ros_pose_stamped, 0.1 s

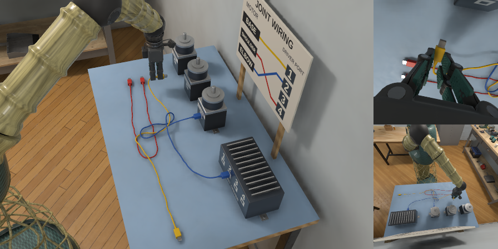R 824 -24 90, 0 0 -100, -54 -84 0, 17. Camera 103 -985 1113, 46 49 -74, 74 -67 1
pose: {position: {x: 0.8235, y: -0.0244, z: 0.0896}, orientation: {x: 0.960, y: -0.280, z: -0.001, w: 0.002}}
gripper: {position: 0.0168}

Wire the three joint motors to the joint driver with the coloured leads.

pose: {position: {x: 0.8548, y: 0.0201, z: 0.0844}, orientation: {x: 0.971, y: -0.238, z: 0.001, w: -0.002}}
gripper: {position: 0.0000}
